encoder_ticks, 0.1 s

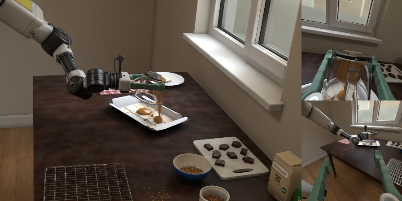R joints 48 52 -28 130 -43 16 -131, 422 -83 292, 7 98 -17, 99 -5 11, 124. L joints 65 41 -64 76 67 -48 40, 750 590 188, 74 67 -3, 67 -74 0, 105. Torso joints 424. Camera 1495 -806 794, -44 80 -40, 86 51 6
2597,2644,1731,3528,1561,2232,556,124,2793,2519,1317,2911,2808,1499,2500,105,424

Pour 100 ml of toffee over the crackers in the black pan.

2595,2645,1732,3528,1562,2233,556,124,2794,2524,1318,2924,2813,1493,2490,96,424
